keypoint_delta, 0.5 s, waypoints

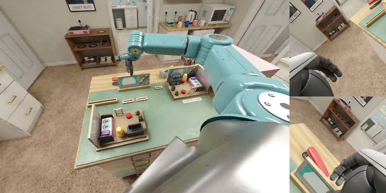R -84 360 533, -1 100 -1, -34 0 94, 19, tips 15 29 125, 24 64 126, 7 64 126. L -459 337 -19, 0 100 1, 37 1 -93, 60, tips 15 -9 125, 24 -84 125, 7 -84 125. Base. Head -42 47. Camera 533, 0 73 68, 100 0 0

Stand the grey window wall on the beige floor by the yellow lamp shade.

R512517528496500499506500502t500499500i500500500m500500500 L500500500498500504501500496t500499500i500501500m500501500 B500500500
